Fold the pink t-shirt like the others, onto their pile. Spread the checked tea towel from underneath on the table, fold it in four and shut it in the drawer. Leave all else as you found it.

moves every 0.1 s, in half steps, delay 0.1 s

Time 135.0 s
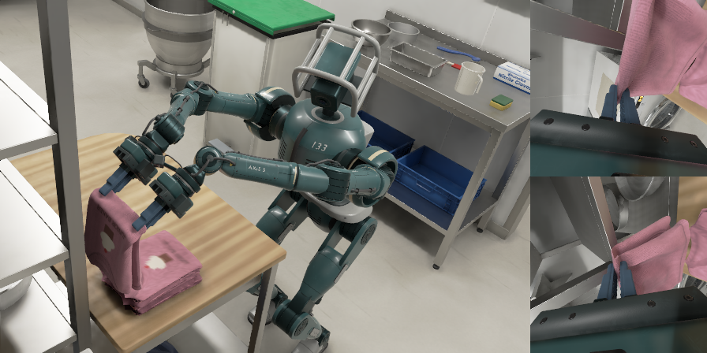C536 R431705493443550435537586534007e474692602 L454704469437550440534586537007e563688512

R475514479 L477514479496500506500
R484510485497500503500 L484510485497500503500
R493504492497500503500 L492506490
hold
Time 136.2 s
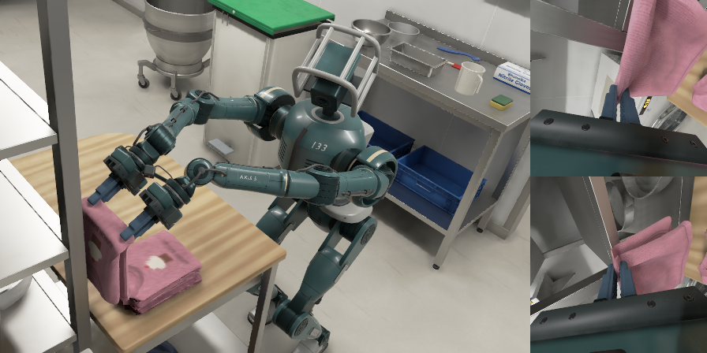C536 R428707489441547434535588532007e476695598 L450706465436547439531588535007e559691513

hold
hold
hold
hold
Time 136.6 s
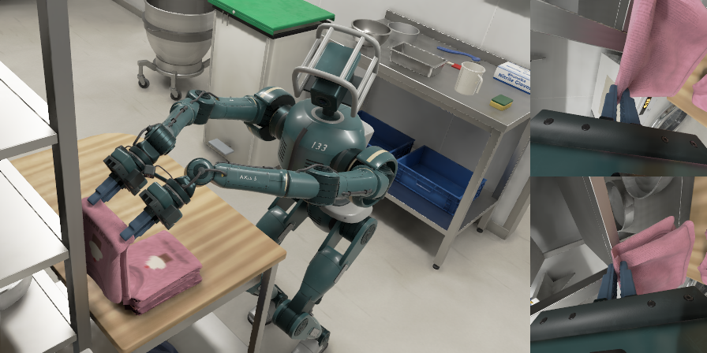C536 R428707489441547434535588532007e476695598 L450706465436547439531588535007e559691513

hold
hold
hold
hold
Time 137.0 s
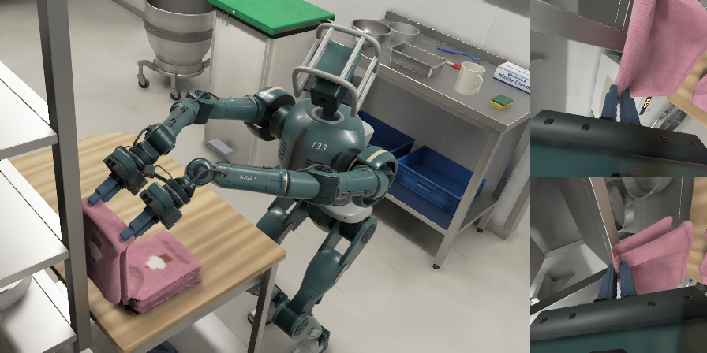C536 R428707489441547434535588532007e476695598 L450706465436547439531588535007e559691513

hold
hold
R500506500 L501508502
R501514502 L503516501
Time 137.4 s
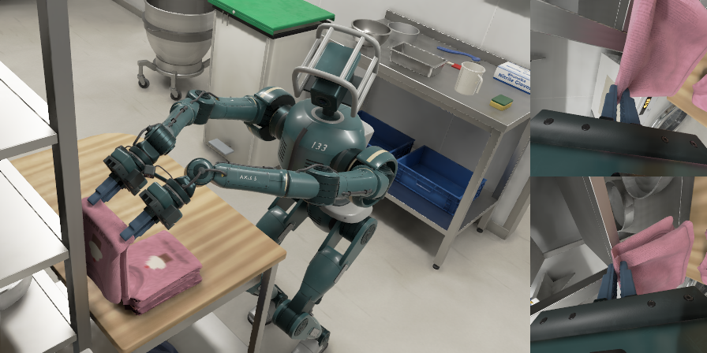C536 R428708489441547434535588532007e476695598 L451707466436547439531588535007e559691513

R503526503 L505526502
R507532506 L507530506
R509532507 L510532509
R509530512 L512532510e515494488
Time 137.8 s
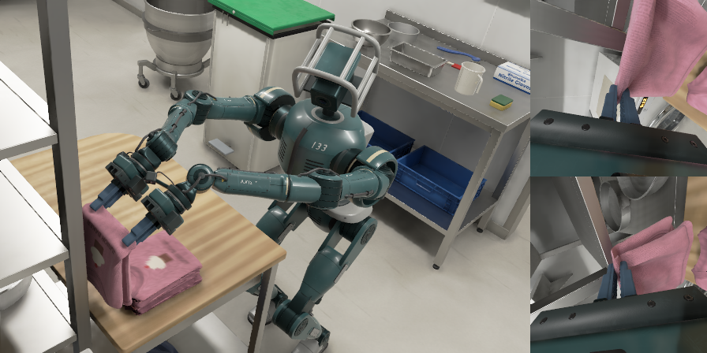C536 R429714491441547434535588532007e473697601 L452713467436547439531588535007e562692510

R513530512e486498518 L515532511501500497500e515494490
R516530515501502497500 L516528515
R517526517 L519526516503500497500
R518524519503500497500 L520526518
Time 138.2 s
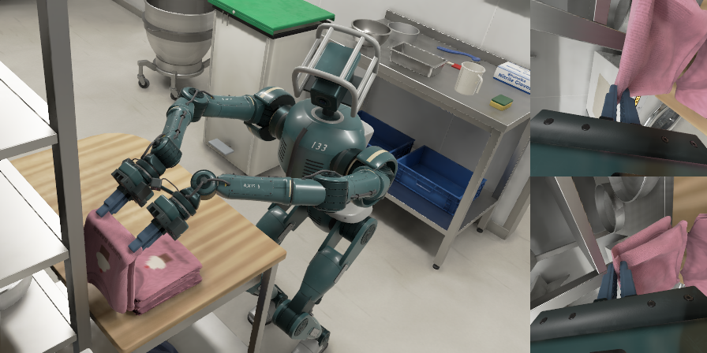C536 R432720494441548435536588532007e470697605 L455719470437548440533588536007e565691508

R520524520 L520524520503500497500
R520522520503500497500 L520524520503500497500
R522522519503500497500 L522522519503500497500
R523522521503500497500 L523522521503500497500
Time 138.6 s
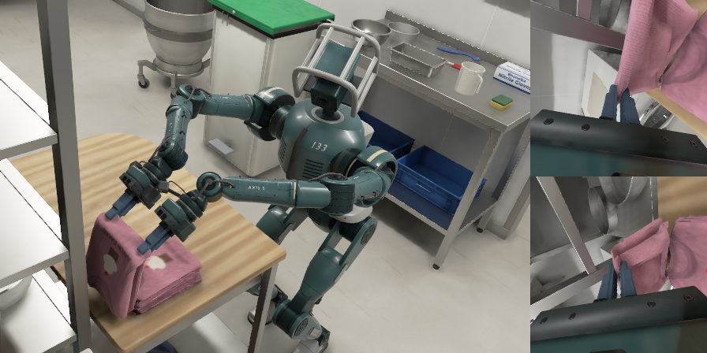C536 R437725498443551436538586534007e467697609 L459724474438551441534586537007e569691505

R523522521503500497500 L523520521503500497500
R520520520505500496500 L523520521503500497500
R520520520505500496500 L523520521505500496500
R521520522503500497500 L522520519504498494500
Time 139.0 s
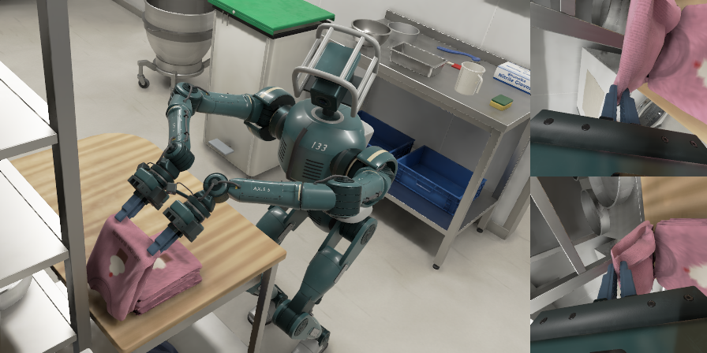C536 R441729502444554437540584536007e465697612 L464728478439554442536584540007e573691503

R523522521503500497500 L520522520e512492498
R520524520505500496500 L523524521503500497500
R520524518505500496500e496496512 L522524519505500496500
R522524518503500497500 L520524520505500496500
